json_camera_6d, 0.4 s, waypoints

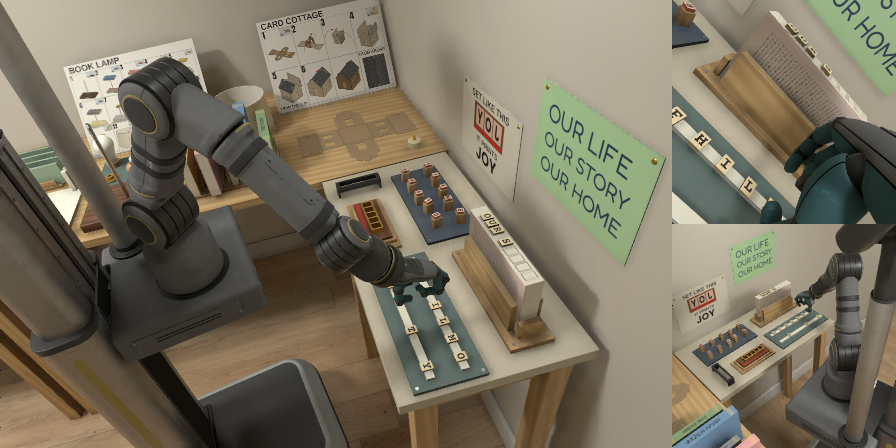R 146 126 775, 20 73 66, 96 -29 2, 18, tips 13 18 90, 14 61 91, 5 36 62. Base. Camera 713, -15 -74 -65
{"arm": {"position": [0.146, 0.126, 0.775], "rotation": [-0.208, -0.623, 0.754, 0.957, -0.290, 0.025], "gripper": 0.018, "thumb": [0.013, 0.018, 0.090], "index": [0.014, 0.061, 0.091], "middle": [0.005, 0.036, 0.062]}, "base": [0.000, 0.000, 0.000]}

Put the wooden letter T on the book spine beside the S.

{"arm": {"position": [0.136, 0.188, 0.814], "rotation": [-0.209, -0.622, 0.754, 0.958, -0.286, 0.029], "gripper": 0.018, "thumb": [0.014, 0.018, 0.090], "index": [0.014, 0.061, 0.091], "middle": [0.005, 0.037, 0.062]}, "base": [0.000, 0.000, 0.000]}
